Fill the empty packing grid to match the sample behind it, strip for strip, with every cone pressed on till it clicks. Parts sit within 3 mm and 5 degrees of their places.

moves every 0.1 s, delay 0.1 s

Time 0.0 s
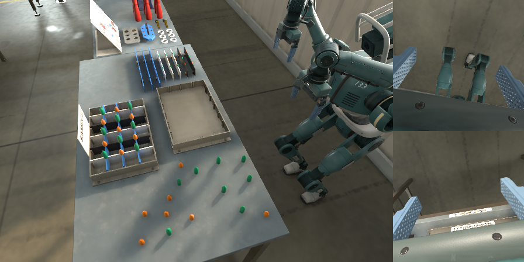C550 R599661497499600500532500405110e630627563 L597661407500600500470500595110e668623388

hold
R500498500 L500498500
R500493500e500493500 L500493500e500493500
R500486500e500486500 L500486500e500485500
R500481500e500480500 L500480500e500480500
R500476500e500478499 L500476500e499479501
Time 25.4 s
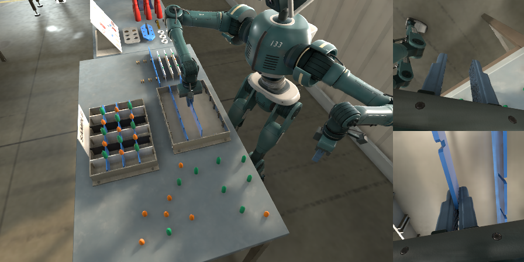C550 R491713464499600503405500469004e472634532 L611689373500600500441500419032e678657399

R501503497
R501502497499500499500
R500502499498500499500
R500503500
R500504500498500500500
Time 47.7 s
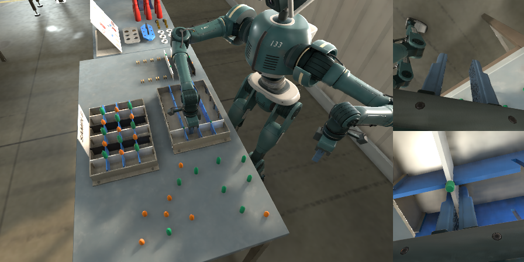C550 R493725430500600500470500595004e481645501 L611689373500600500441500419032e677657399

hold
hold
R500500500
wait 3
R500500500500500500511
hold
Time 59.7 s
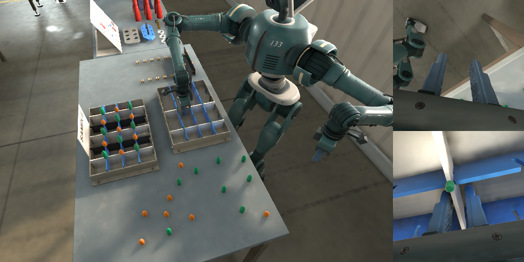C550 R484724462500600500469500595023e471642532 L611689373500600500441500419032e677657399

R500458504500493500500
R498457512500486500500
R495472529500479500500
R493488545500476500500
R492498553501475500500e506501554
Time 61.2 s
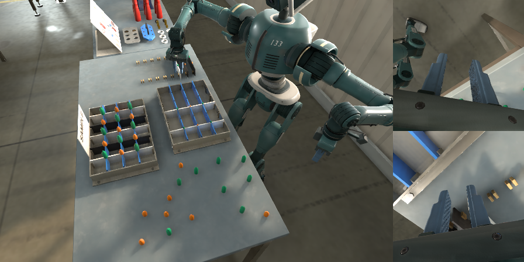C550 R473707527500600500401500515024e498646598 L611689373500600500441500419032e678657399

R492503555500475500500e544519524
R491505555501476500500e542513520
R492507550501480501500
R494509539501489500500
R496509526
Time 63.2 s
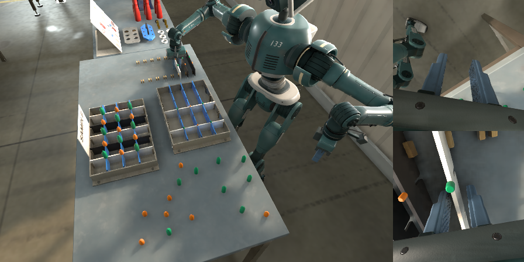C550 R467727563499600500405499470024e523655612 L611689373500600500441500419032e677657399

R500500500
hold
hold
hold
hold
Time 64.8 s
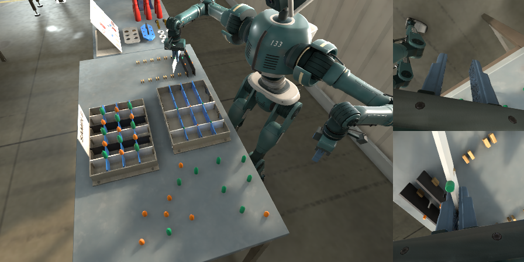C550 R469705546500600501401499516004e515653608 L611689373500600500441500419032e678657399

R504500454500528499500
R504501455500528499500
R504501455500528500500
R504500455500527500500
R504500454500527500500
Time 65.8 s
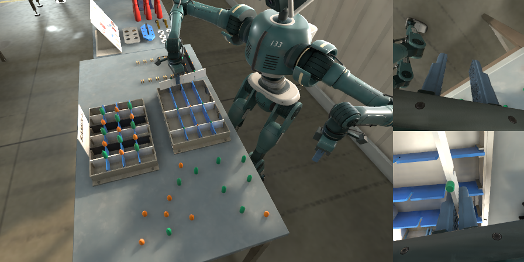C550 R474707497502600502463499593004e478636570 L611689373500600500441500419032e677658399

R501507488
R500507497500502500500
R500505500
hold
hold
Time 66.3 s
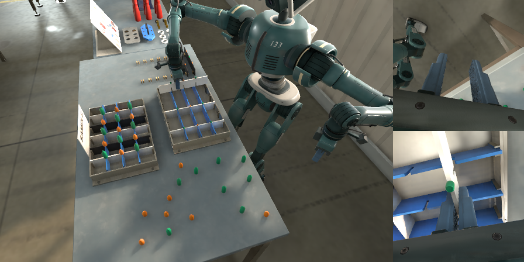C550 R474710493503600501470499595004e476637566 L611689373500600500441500419032e677658399

hold
R499502501
R499505501500500499500
R499508500
R500509500
R500510500
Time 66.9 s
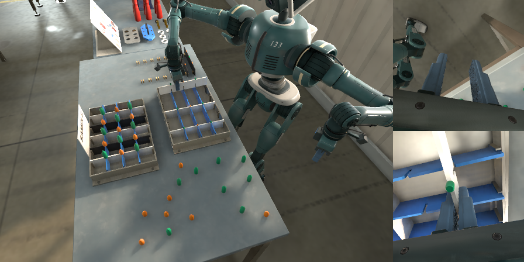C550 R474713493503600502469500595004e476638566 L611689373500600500441500419032e677658399

R500509500
R499506500
R497503499
R498502499499500501500
R499502499499500502500
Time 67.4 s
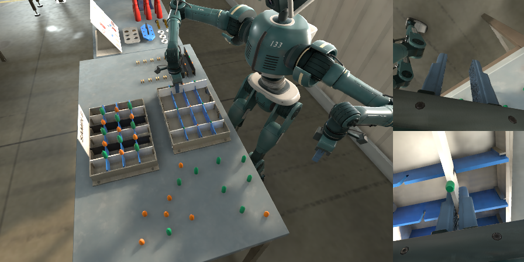C550 R473716493504600502469500595004e476639565 L611689373500600500441500419032e677658399

R499502500499500503500
R500503500
R500506500
R501509500
R501512501
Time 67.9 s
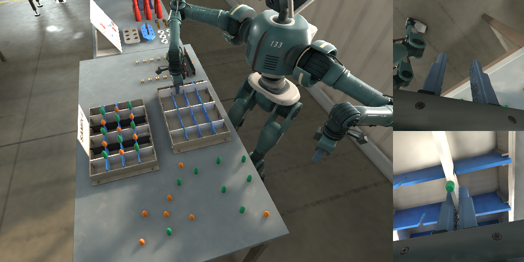C550 R473718493500600500469500595004e476640566 L611689373500600500441500419032e677658399

R500514501
R500514500
R500513500
R500508500500500501500
hold
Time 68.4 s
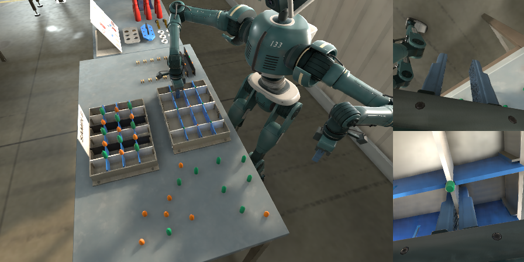C550 R473725493500600500470500595004e475642564 L611689373500600500441500419032e677658399

hold
R500500500500500500500
hold
hold
hold
R500500500500500500511
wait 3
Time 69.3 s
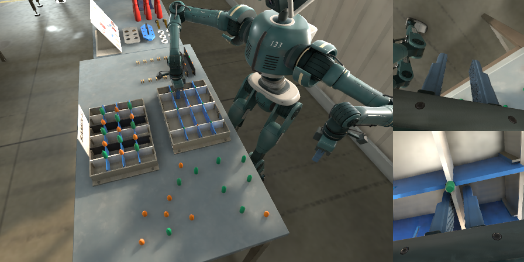C550 R473725493500600500470500595015e475642564 L611689373500600500441500419032e677658399

R500499500500500500509
R500490500
R500477500
R501465501500495500500
R501458504500489500500
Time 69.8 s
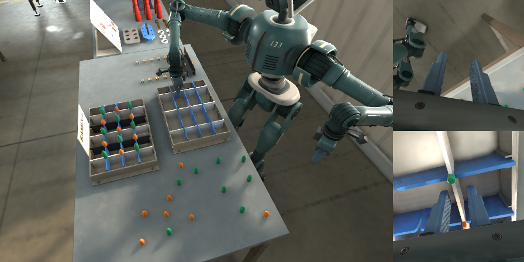C550 R473718493500600500469500595024e475641565 L611689373500600500441500419032e677658399

R501465513500481500500
R502479524500475500500
R502492535500472500500
R502498542500472500500
R504501545501472500500
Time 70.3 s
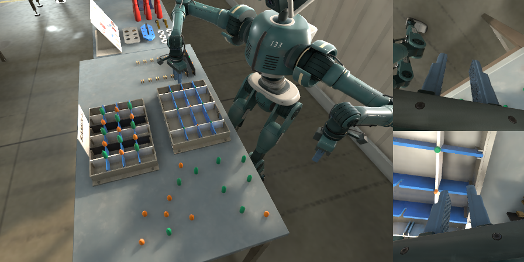C550 R474705505500600500434500575024e481639578 L611689373500600500441500419032e677658399

R504502545501472500500
R503503545500472500500
R503503546500472500500
R504502546501472500500e542519531
R504502545501471500500e543520527
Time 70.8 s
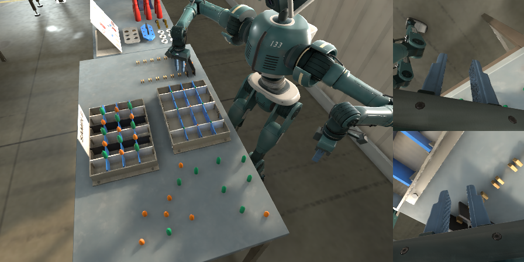C550 R476706530499600500405499532024e500647600 L611689373500600500441500419032e677658399

R503502544500471500500e545518524
R504503546500472500500e547516520
R504504546501472500500e545513516
R503506546501472500500e543510512
R503508540501481500500e536507508
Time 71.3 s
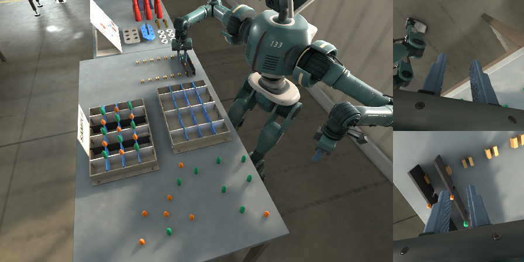C550 R477708555499600500402499481024e524657612 L611689373500600500441500419032e677658399

R502509531
R501507518
R500503507
R500501501
hold
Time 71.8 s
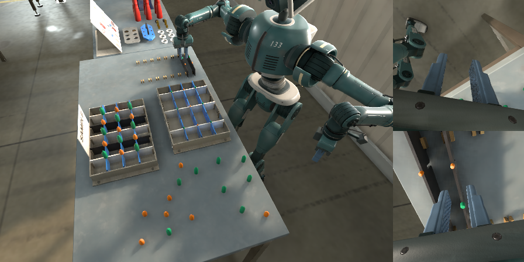C550 R478711566499600500405499470024e537659615 L611689373500600500441500419032e677658399

hold
R500507500
R500516499
R500524500e500501500
R500529500e498502499
R500527499e497502499
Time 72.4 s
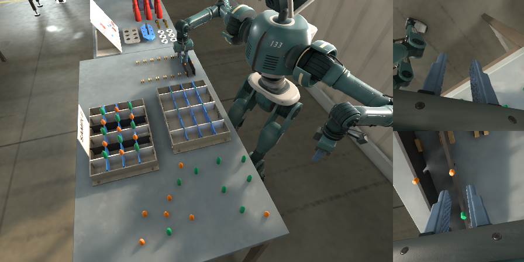C550 R478719566499600500405499470024e536658615 L611689373500600500441500419032e677658399

R500522500
R500513500
hold
hold
R500499500500500500476
hold
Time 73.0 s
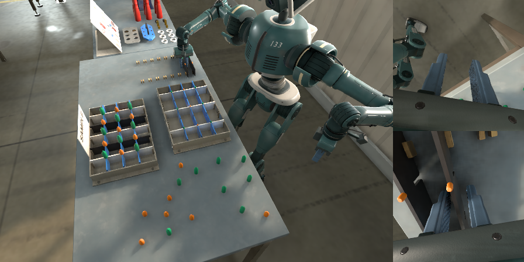C550 R478727566499600501405499470024e535659614 L611689373500600500441500419032e677658399

hold
hold
hold
hold
hold
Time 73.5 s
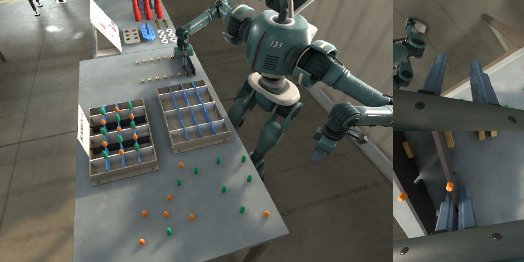C550 R478727566499600501405499470004e535659614 L611689373500600500441500419032e677658399

hold
R500488500
R500474500e504502500
R500460499500502500500e503502500
R500453495500505500500e498500500
R502462480501512499500e483498498
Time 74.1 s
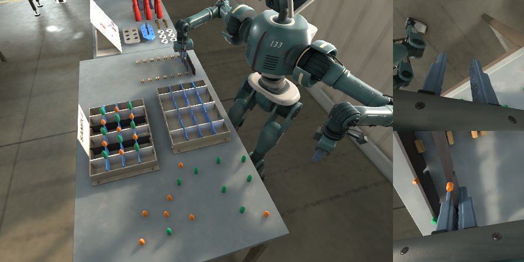C550 R478714566499600500404499472004e537659614 L611689373500600500441500419032e677658399

R503477463501519499500
R503490451501521500500
R504497447500520500500
R504500446499519500500
R504500446500519500500
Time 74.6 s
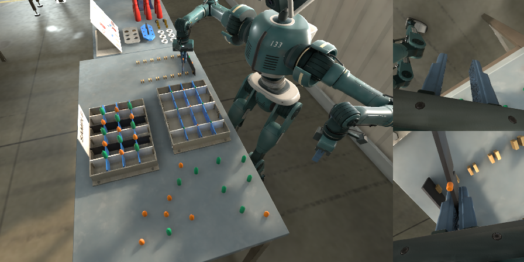C550 R480705543500600502400500505004e519655610 L611689373500600500441500419032e677657399

R505500446500520499500
R505501446500520499500
R504501446500520500500
R504500446499519500500e457478449
R504500445499519500500
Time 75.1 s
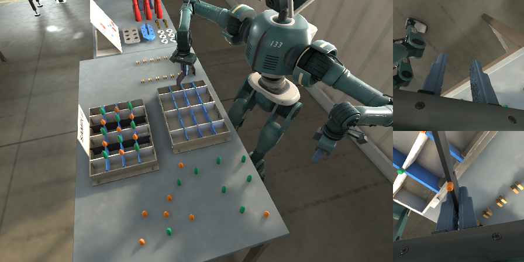C550 R483706514501600502408500540004e491644591 L611689373500600500441500419032e677657399

R503500446500520500500
R504501446500520499500
R503500446500519500500
R504500446500519500500
R504500446499520500500e490493444
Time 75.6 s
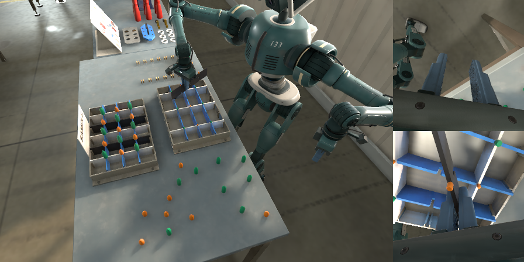C550 R485706485502600502428500570004e475635561 L611689373500600500441500419032e677657399

R504500446499520500500
R503500446500519500500
R503500446500519500500
R503501448500518500500
R503502459500515500500
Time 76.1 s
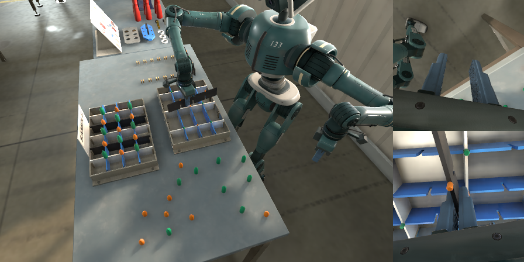C550 R488706456503600502458500591004e472633531 L611689373500600500441500419032e677657399

R502505472499510500500
R500507486499505500500
R499508496
hold
hold
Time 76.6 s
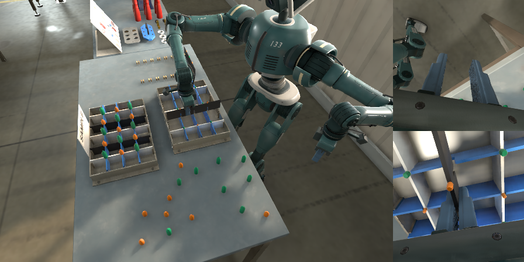C550 R489710446503600501469500595004e474636518 L611689373500600500441500419032e677657399

R500500500
R500500500
hold
R500502500
R500505500500501500500
R500508500
R500509500
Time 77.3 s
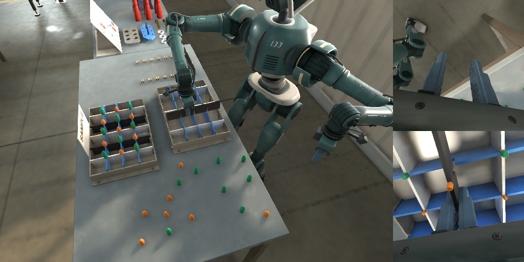C550 R489711446503600501470500595004e474637518 L611689373500600500441500419032e677658399

R500509500
R499509500
R498506499
R497503499
R498502499499500501500
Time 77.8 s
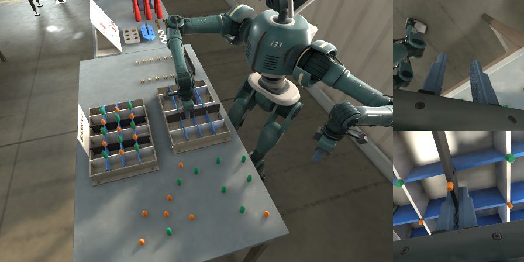C550 R488715446503600501470500595004e474639517 L611689373500600500441500419032e677658399

R499502500499500502500
R499503500499500502500
R500504500499500502500
R500506500
R501509500e501501496
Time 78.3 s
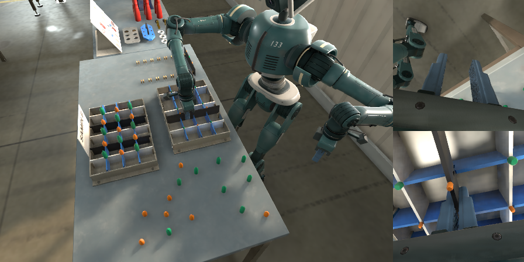C550 R488717446500600499470501595004e474639517 L611689373500600500441500419032e677657399

R501512500
R500513500
R500514501
R500514500
R500508500
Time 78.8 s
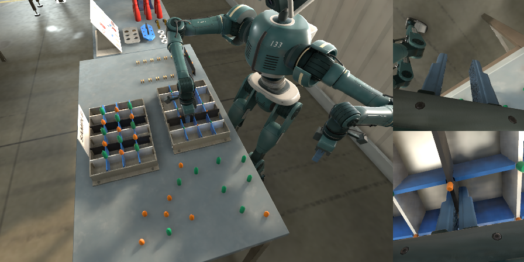C550 R488723446500600499470501595004e474642516 L611689373500600500441500419032e677657399

hold
hold
R501502500501500500511
hold
R501501500500500500500
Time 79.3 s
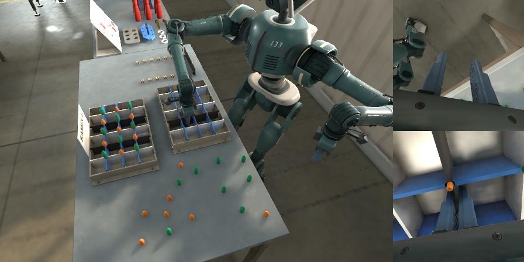C550 R488725446500600500470500595004e474643515 L611689373500600500441500419032e677657399

hold
hold
hold
R500501500
hold
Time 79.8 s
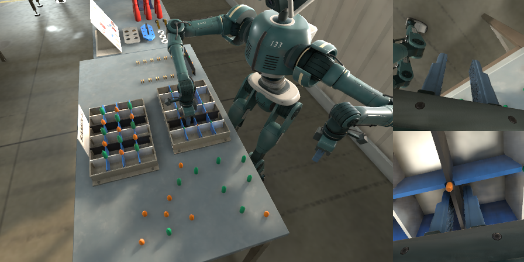C550 R489725446500600500470500595015e474643516 L611689373500600500441500419032e677658399

R500493500500500500509
R500481500
R499466501500497500500
R500455504500493500500
R500458516500488500500
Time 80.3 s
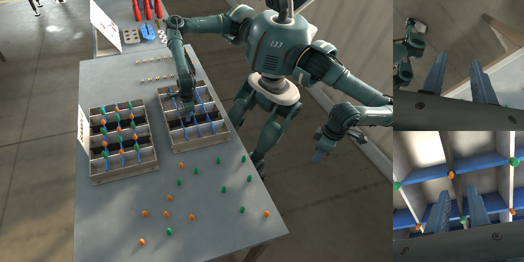C550 R488715446500600499467500594024e474639517 L611689373500600500441500419032e677657399

R499474534500482500500
R499490548500479500500
R499499554501479500500e496496553
R499501555501480500500e500498553
R499502555501480500500
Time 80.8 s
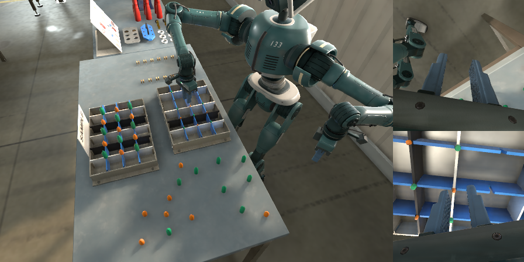C550 R488705468500600499437500578024e472633537 L611689373500600500441500419032e677657399

R499502555501480500500
R499502555501480500500
R499501554500480500500
R500502555500480499500
R500502555501481500500
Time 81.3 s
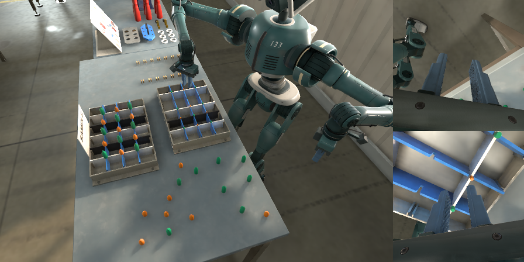C550 R487706500500600499411500546024e480638575 L611689373500600500441500419032e677658399

R499502554501482500500
R499501554501482500500
R500502554501482500500
R500502554501481500500e556528544
R501502555501481500500e562527539
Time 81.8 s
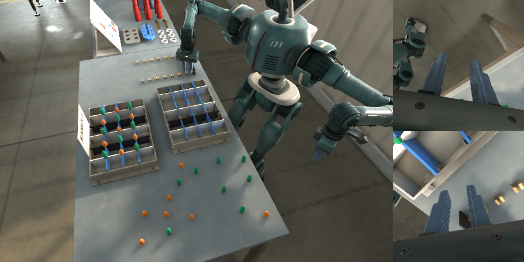C550 R486707527500600500402500518024e498647598 L611689373500600500441500419032e677658399

R502501555500480500500e565525530
R504501555501479500500e565520523
R504503554501478501500e563515515
R505505554501479501500e560508509
R505507548501485500500e551506505
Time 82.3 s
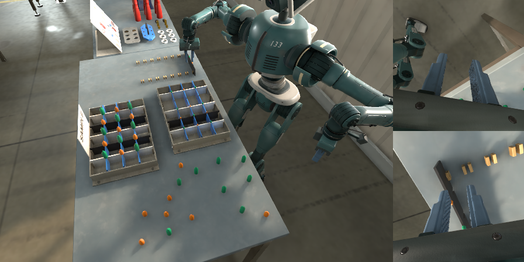C550 R488708556499600499402499479024e533659614 L611689373500600500441500419032e677657399

R503509536501493500500
R500508522501498500500
R500504510
hold
hold
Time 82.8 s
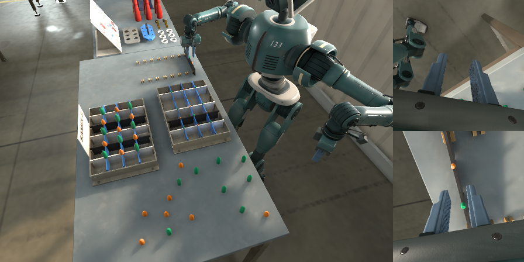C550 R489711569499600500405499470024e550661615 L611689373500600500441500419032e677658399

R499500499
R499505499
R499513499
R500521500e500502499
R500528500e500504499
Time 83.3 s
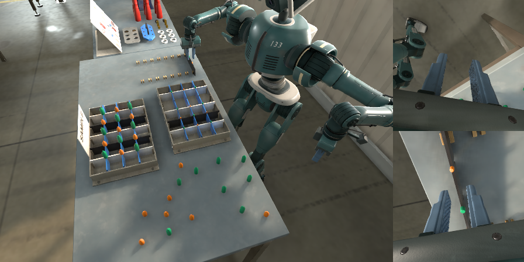C550 R489715569499600501405499470024e549660615 L611689373500600500441500419032e677658399

R500528499e498503499
R500523499e497497501
R500515500e496494501
hold
R500501500
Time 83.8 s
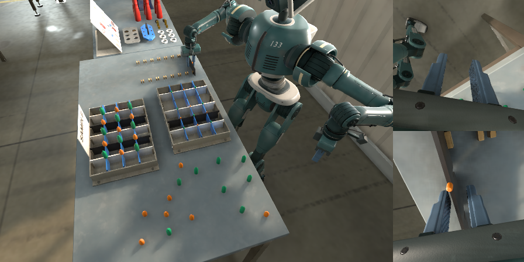C550 R489727569499600501405499470024e548660615 L611689373500600500441500419032e677658399

hold
R500500500500500500476
hold
hold
hold
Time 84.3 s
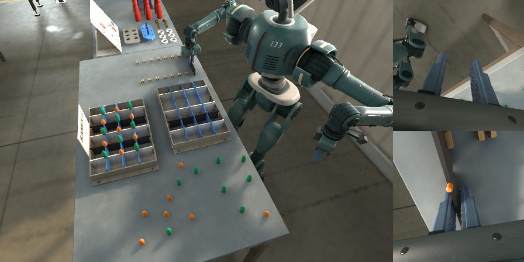C550 R489727569499600501405499470005e548660615 L611689373500600500441500419032e677658399

hold
hold
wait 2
R500488500
R500474500
R500461500500502500500e503499500
